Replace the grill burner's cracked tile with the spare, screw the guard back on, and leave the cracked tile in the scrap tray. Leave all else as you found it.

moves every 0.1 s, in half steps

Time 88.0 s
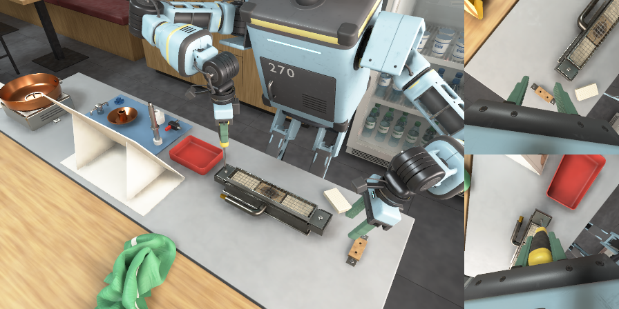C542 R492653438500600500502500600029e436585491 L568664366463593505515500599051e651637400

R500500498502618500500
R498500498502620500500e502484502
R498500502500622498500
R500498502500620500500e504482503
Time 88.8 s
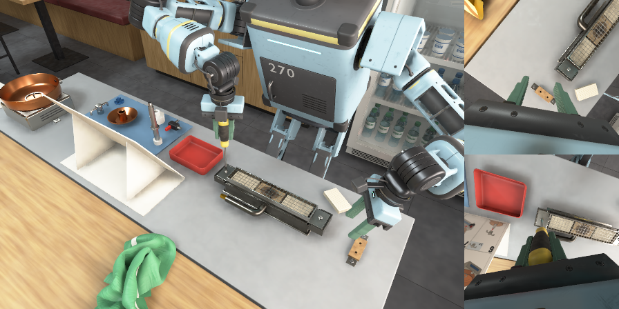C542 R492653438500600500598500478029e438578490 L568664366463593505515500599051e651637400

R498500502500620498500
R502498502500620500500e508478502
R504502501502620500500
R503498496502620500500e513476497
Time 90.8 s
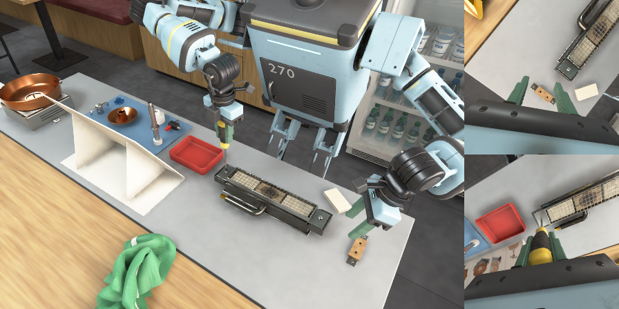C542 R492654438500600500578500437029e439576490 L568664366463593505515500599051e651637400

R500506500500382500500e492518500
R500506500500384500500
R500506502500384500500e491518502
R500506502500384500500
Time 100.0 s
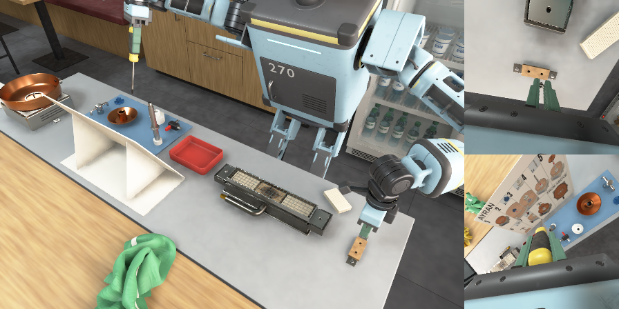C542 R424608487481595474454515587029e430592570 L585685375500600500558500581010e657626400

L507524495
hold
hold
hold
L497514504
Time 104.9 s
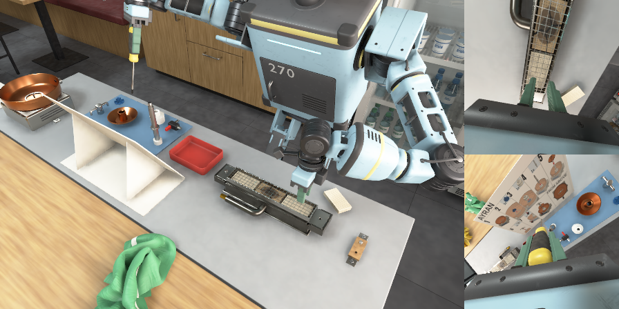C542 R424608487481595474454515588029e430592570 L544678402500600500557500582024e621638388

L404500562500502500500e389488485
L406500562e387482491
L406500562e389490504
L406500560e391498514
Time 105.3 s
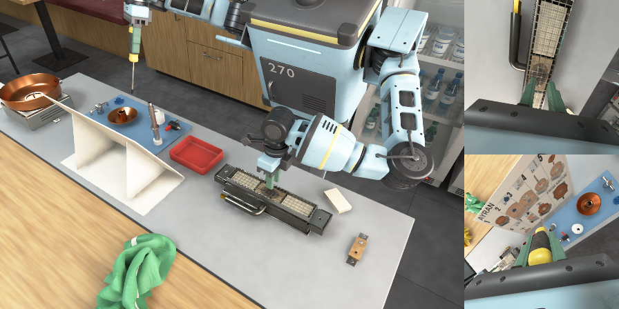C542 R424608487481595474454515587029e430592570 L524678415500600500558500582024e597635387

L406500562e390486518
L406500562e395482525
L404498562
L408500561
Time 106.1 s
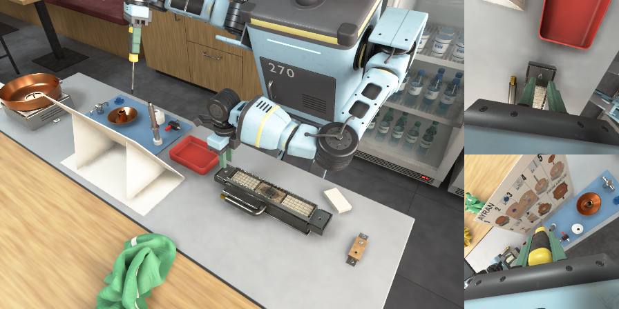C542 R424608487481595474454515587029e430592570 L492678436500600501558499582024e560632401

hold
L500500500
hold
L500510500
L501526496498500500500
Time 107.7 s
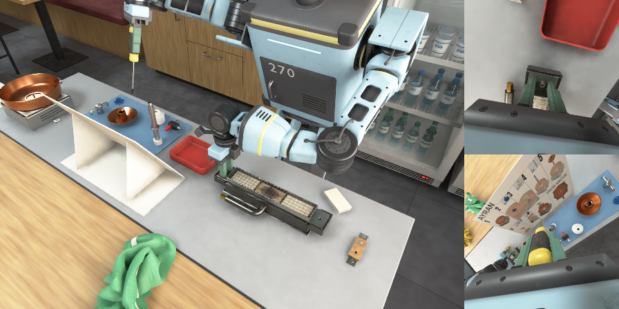C542 R424608487481595474454515587029e430592570 L492688435500600500558501582024e561636402

L502502500500500500497
L502496500500500500495
hold
hold
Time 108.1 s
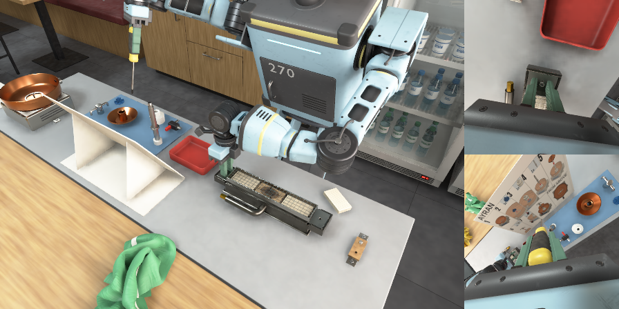C542 R424608487481595474454515587029e430592570 L492687435500600499558501582019e561636402

hold
L500500500500500500481
hold
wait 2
L500498500
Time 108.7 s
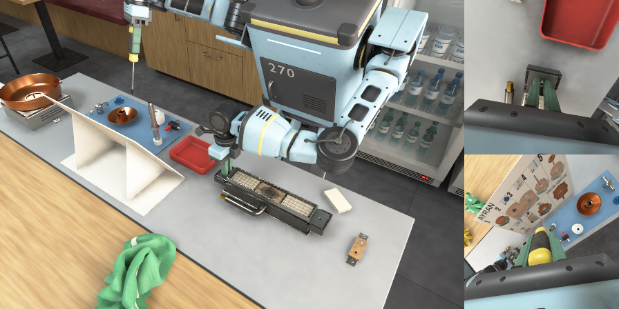C542 R424608487481595474454515587029e430592570 L492687435500600499558501582010e561635402

L500496500
L500494500
L500494500
L500496500
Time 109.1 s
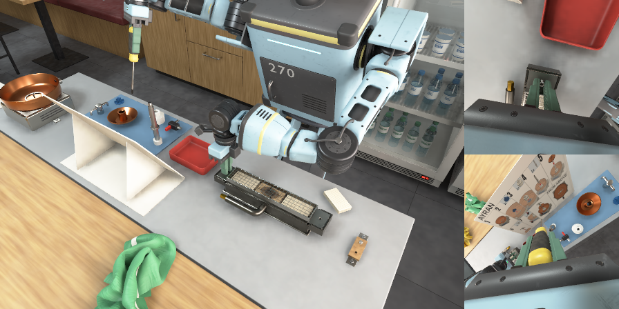C542 R424608487481595474454515587029e430592570 L492686435500600499558501582010e561635402

hold
hold
L507474493
L522450484
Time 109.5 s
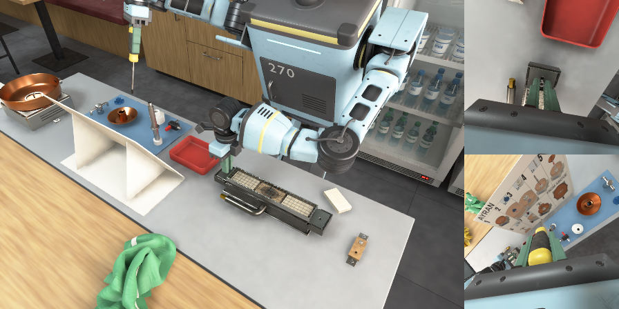C542 R424608487481595474454515587029e430592570 L493682434500600499558501582010e561634401

L548456463
L575478444
L587492434
L587498432
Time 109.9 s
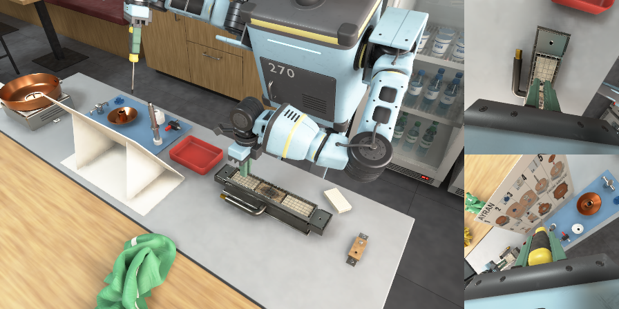C542 R424608487481595474454515587029e430592570 L509678422499600499558501582010e575631391

L589502433
L589502433
L589502433
L589500433
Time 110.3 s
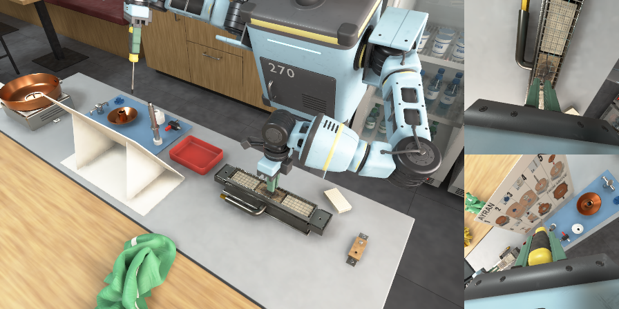C542 R424608487481595474454515587029e430592570 L528678408499600499558501582010e598630384

L589500433
L587500432
L590500431
L589502433
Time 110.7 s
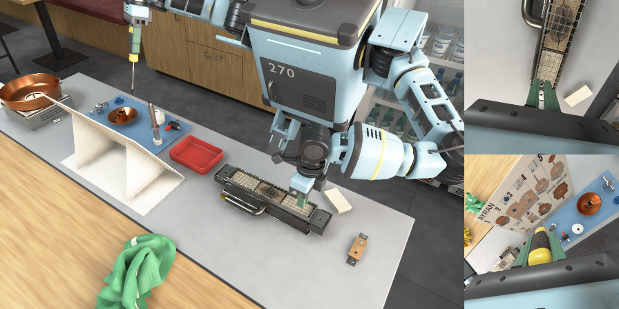C542 R424608487481595474454515587029e430592570 L548678393500600499558501582010e621626383

L589502433
L587500432
L587500432
L587504434
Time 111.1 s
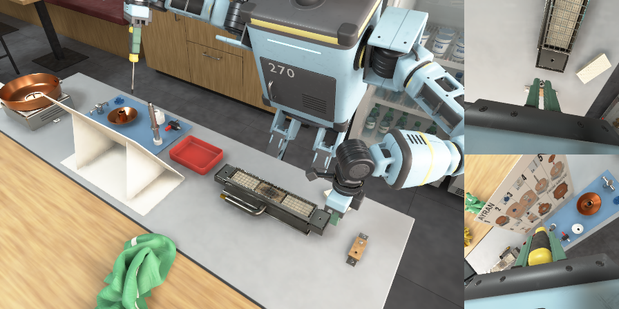C542 R424608487481595474454515587029e430592570 L567678378500600499558501582010e641620388

L582520437
L573536444
L551546461
L526544481
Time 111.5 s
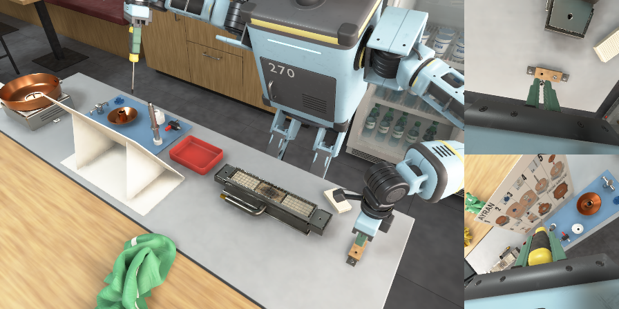C542 R424608487481595474454515587029e430592570 L580686368500600499558501582010e651618393

L509528494
L500508498500498500500
hold
L500500500
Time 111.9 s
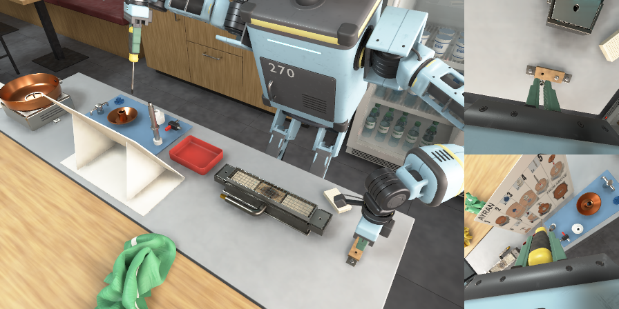C542 R424608487481595474454515587029e430592570 L581688368500600499557501582010e652619393

L500504500
L500516502
L499526504502502500500
L500528502
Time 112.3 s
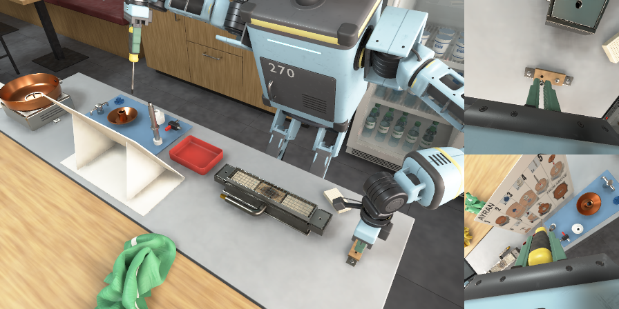C542 R424608487481595474454515587029e430592570 L581692368500600500558500582010e651620393

L500526502
L500522502
L500514500
L500508500
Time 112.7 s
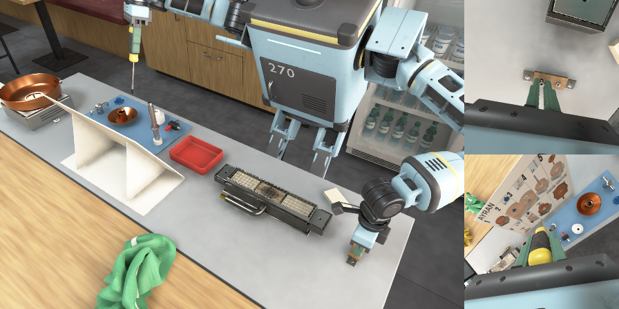C542 R424608487481595474454515587029e430592570 L580695368500600500558500582010e650622393

L498506500
hold
L498502500
L500500498
hold
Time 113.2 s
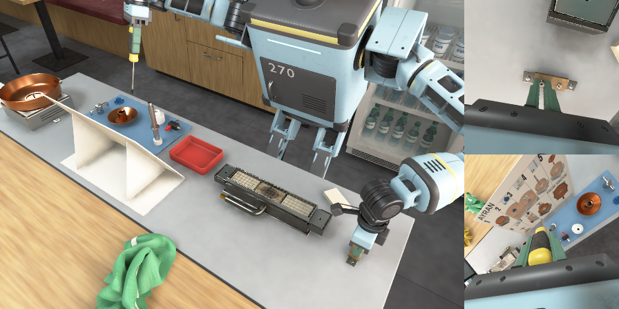C542 R424608487481595474454515587029e430592570 L580696368500600500558500582010e650622393

L502500498
L504500501
L504502503
L504502503
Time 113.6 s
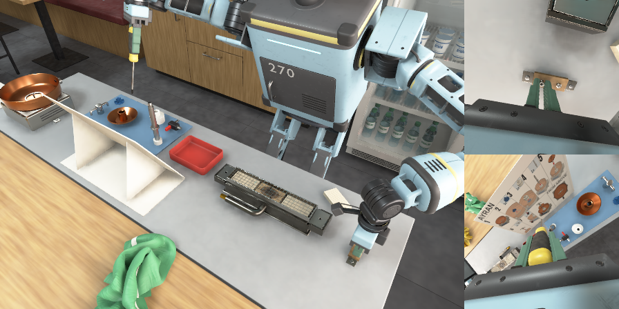C542 R424608487481595474454515587029e430592570 L581696368499600500558500582010e650622394

L501502504
L500500502
L498500502
L496500501
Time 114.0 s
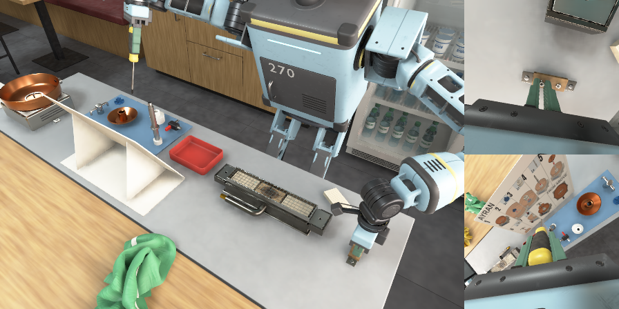C542 R424608487481595474454515587029e430592570 L580696368500600500558500582010e650622393

L496502499
L499502496
hold
L502502500
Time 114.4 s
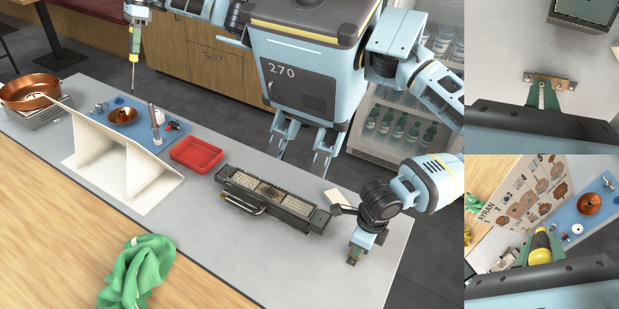C542 R424608487481595474454515587029e430592570 L580697368500600500558500582010e650622393

L502504500
L502508500
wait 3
L500500500500500500500
hold
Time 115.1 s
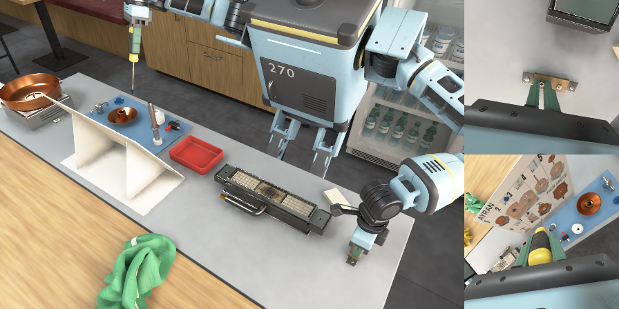C542 R424608487481595474454515587029e430592570 L580697368500600500558500582010e650622393

hold
hold
L500500500500500500514
hold
hold
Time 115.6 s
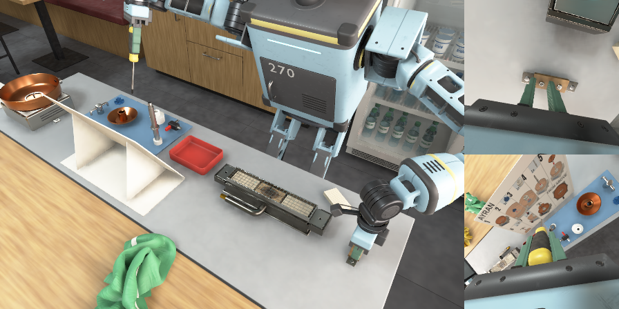C542 R424608487481595474454515587029e430592570 L580697368500600500558500582024e650622393

hold
L500492500
L500470500
L493444507502500500513
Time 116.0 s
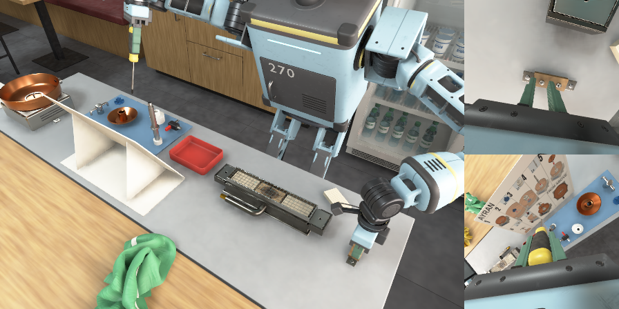C542 R424608487481595474454515587029e430592570 L580695368500600500558500582024e651621393

L478424518
L461420533502500502525
L440436551506500509500
L424458564513500517511
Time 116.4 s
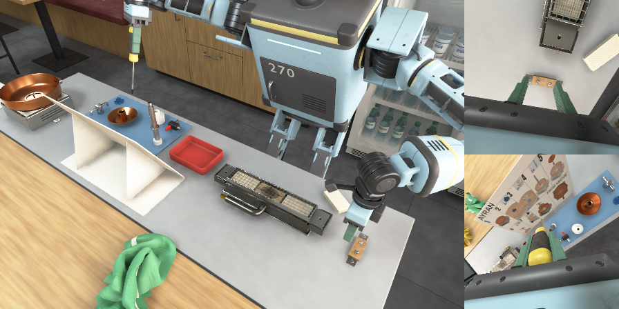C542 R424608487481595474454515587029e430592570 L572679375496600502558501582049e649619392

L416476571516500522500
L415488574518500524510e468516487
L416490572518500524500e466518489
L421490565516500522505e465520491
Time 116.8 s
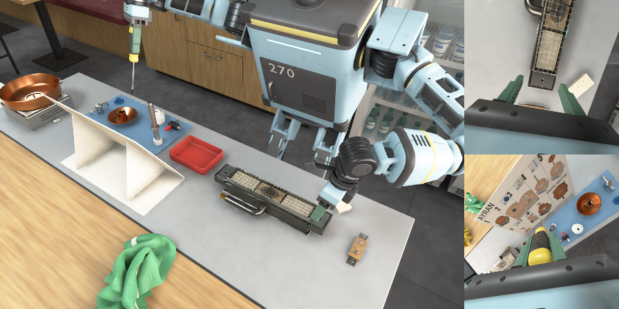C542 R424608487481595474454515587029e430592570 L554675391480597514558500581071e642622389

L440492551513498517500
L463496533508498510500
L483498515503500505500
hold
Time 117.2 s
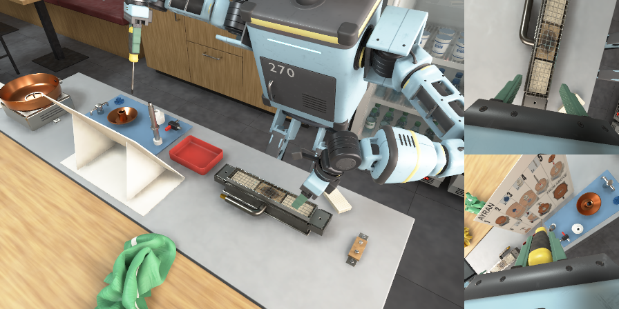C542 R424608487481595474454515587029e430592570 L545674398472594520557500582076e637625388

hold
hold
hold
L481504512
L460508526
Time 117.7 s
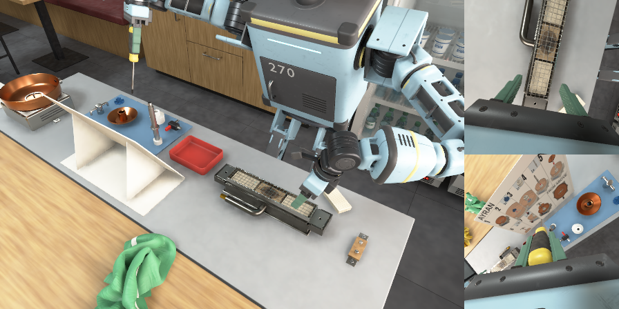C542 R424608487481595474454515587029e430592570 L544675399472594520557500582076e636626388

L441512541
L433514546500498500500
L443518539
L459524530
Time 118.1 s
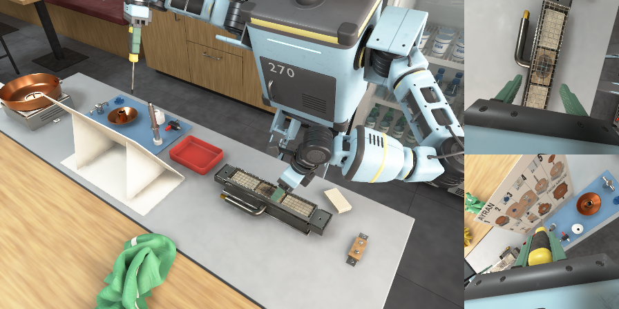C542 R424608487481595474454515587029e430592570 L531678408472594520557500582076e622632386

L471530521
L478534516
L481534512
L485530511
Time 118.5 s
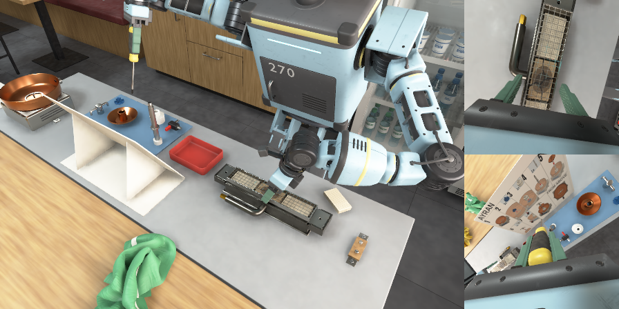C542 R424608487481595474454515587029e430592570 L525685412472594520557500582076e616637387

L493518507
hold
hold
L500500500498500500460
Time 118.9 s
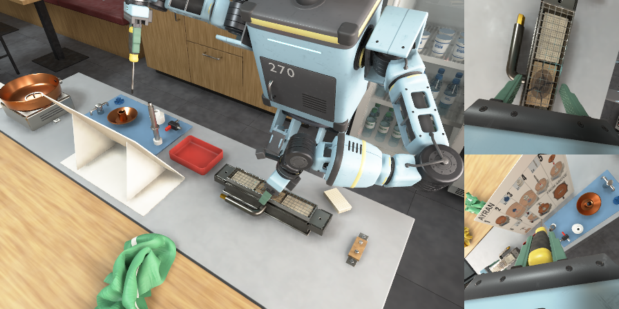C542 R424608487481595474454515587029e430592570 L524687412472594520557500582076e615638388

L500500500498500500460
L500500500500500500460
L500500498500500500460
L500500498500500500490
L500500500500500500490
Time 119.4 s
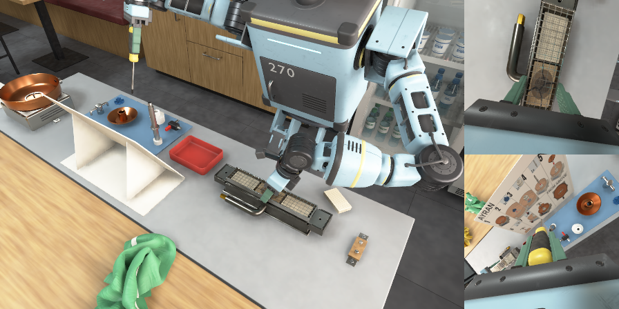C542 R424608487481595474454515587029e430592570 L524687412472594519557500582057e615638388

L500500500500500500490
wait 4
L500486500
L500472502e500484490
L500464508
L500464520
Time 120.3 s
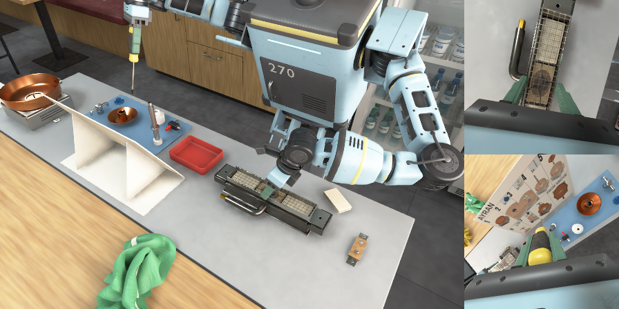C542 R424608487481595474454515587029e430592570 L524682413471594518557502582059e615636386

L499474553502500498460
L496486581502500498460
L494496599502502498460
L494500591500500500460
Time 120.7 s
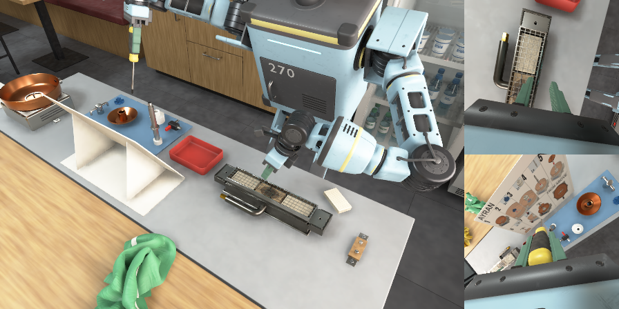C542 R424608487481595474454515587029e430592570 L524678428472594519557500582026e609638387

L497502553500500500500
hold
hold
L504498482500500500524
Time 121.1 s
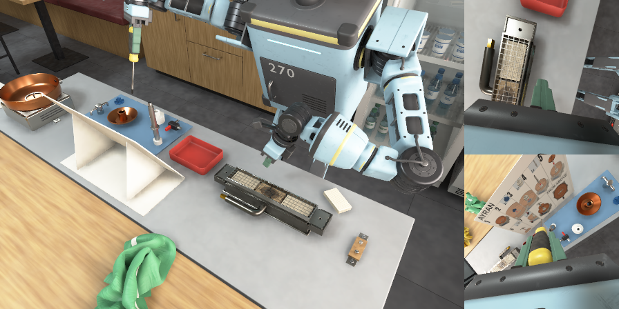C542 R424608487481595474454515587029e430592570 L523679435472594519557500582000e605640388

L505498464500500500540
L507498457500500500540
L507498457500500500540
L507498455500500500540
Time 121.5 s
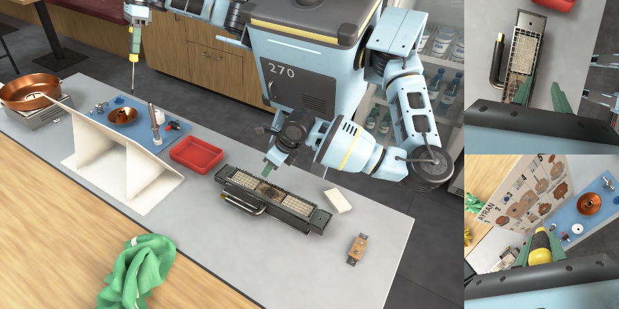C542 R424608487481595474454515587029e430592570 L525678427472594519557500582046e610637387

L506498452500500500530
L507502444
L508508440
L503522454
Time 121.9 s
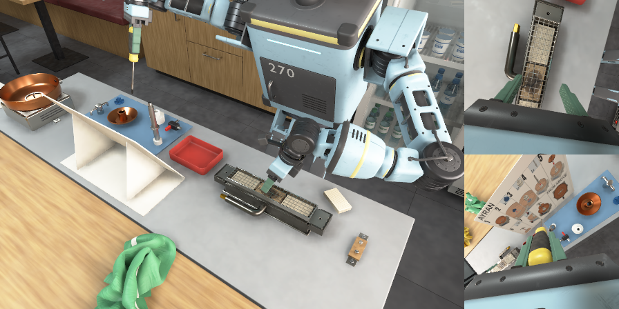C542 R424608487481595474454515587029e430592570 L526679415472594519557500582076e616635386

L495534476
L491540494
L489536502
L493522505
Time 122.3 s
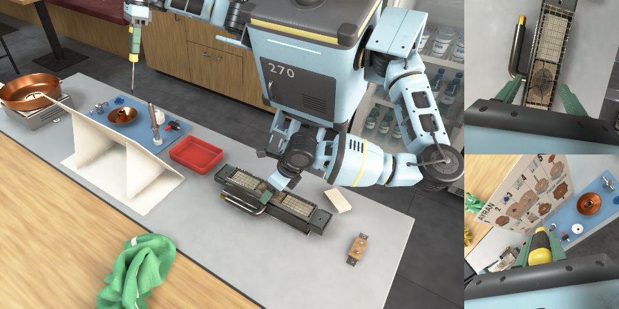C542 R424608487481595474454515587029e430592570 L525686412472594519557500582076e615638387

hold
hold
L502500500500500500460
L500500500500500500460
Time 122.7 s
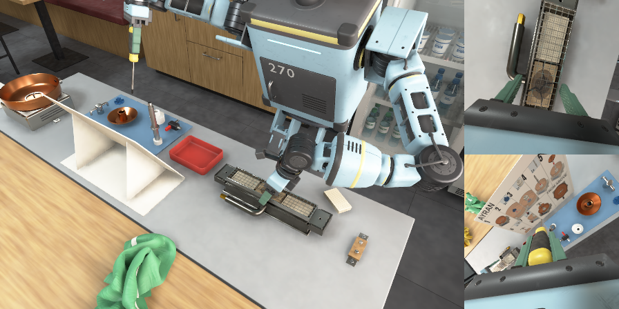C542 R424608487481595474454515587029e430592570 L524687412472594519557500582068e615638388

L500500500500500500460
L500500500500500500460
L500500500500500500490
L500500500500500500490
L500500500500500500490
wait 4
L500486500
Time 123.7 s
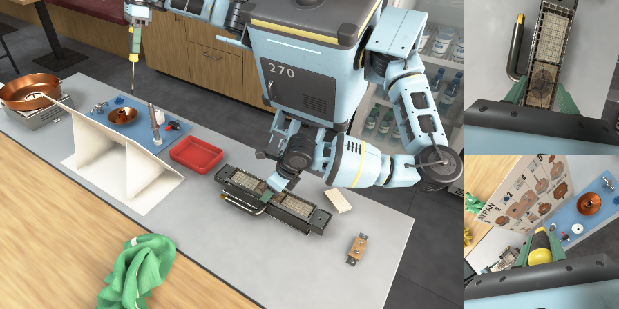C542 R424608487481595474454515587029e430592570 L524687412472594519557500582057e615638388

L500472500
L499464506
L499464522
L497470553
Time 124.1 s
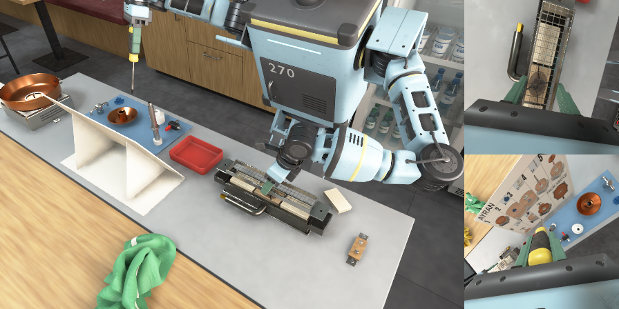C542 R424608487481595474454515587029e430592570 L524680416472594519557500582057e614636386

L494482580
L494494599
L494500601e453522511
L493502603e446526515
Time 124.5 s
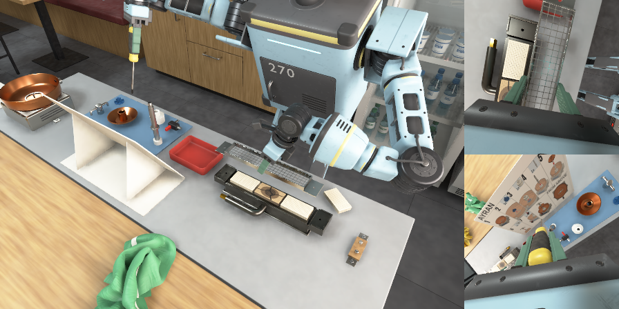C542 R424608487481595474454515587029e430592570 L523679436472594519557500582057e605640388

L495506605e438532522
L495516601e439538528
L494528591
L495552564
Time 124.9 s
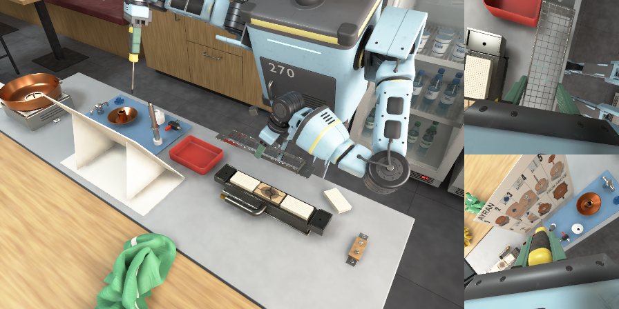C542 R424608487481595474454515587029e430592570 L521684457472594519557500582057e593647394

L498574538
L501566516502500502500
L500546508
L500530502
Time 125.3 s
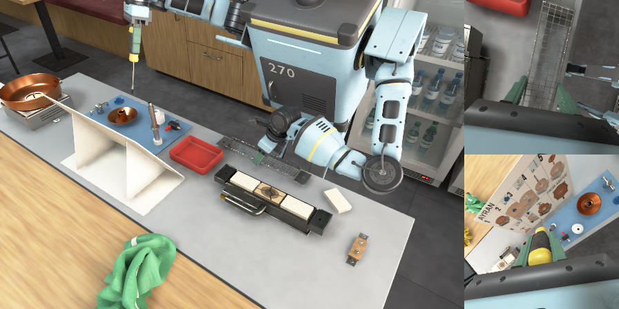C542 R424608487481595474454515587029e430592570 L521696460471594520557500582057e594655399

L500520500
L500510498
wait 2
L500500500
hold
L500502500
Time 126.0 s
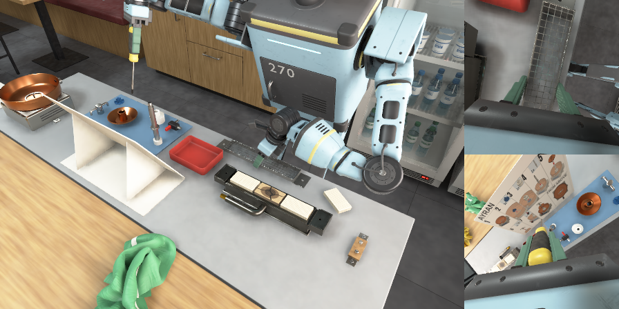C542 R424608487481595474454515587029e430592570 L521699460472594520557500582057e595656400

L500504500
hold
hold
L500500500500500500500
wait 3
L500500500500500500515
hold
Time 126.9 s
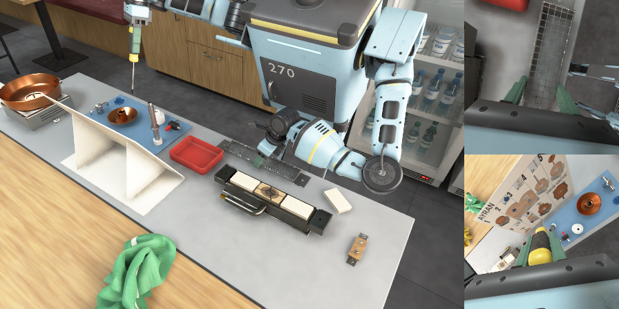C542 R424608487481595474454515587029e430592570 L521699460472594519557500582059e594656400

hold
hold
L500492500
L500472500
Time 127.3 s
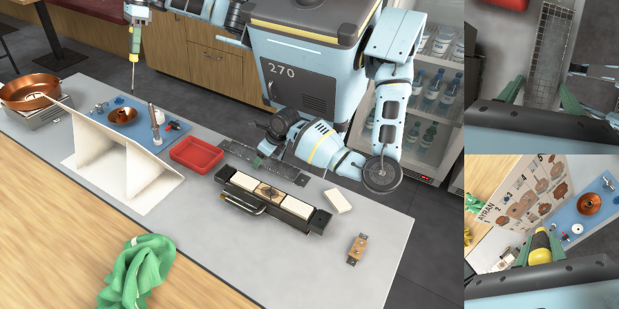C542 R424608487481595474454515587029e430592570 L521698460472594519557500582072e594656400

L501448494
L502426482
L504424462500500500497
L507444436
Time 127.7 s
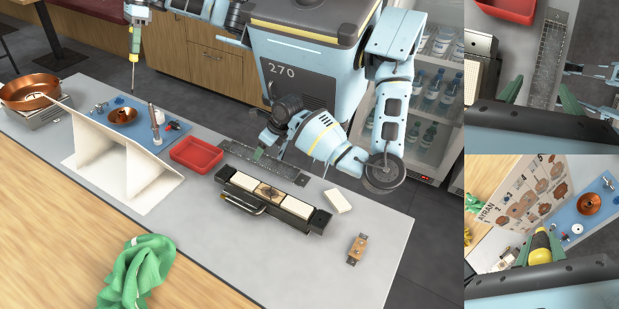C542 R424608487481595474454515587029e430592570 L522684456472594519557500582069e593649395

L510470414498500498500
L512486404
L510494402498500498497
L510498400
